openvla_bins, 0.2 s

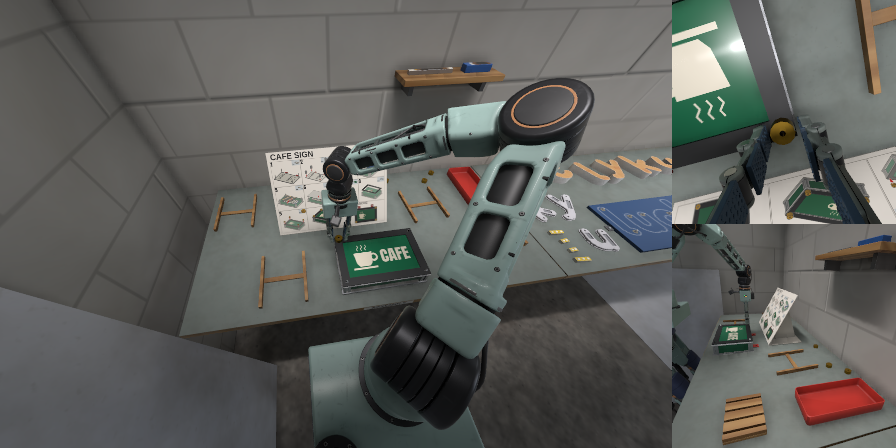R 8 37 749, -1 64 77, -99 10 -9, 33. Base. Head -8 50. Camera 691, 0 -64 -77

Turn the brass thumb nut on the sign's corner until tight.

128 128 128 128 128 128 1 128 128 128 128 128
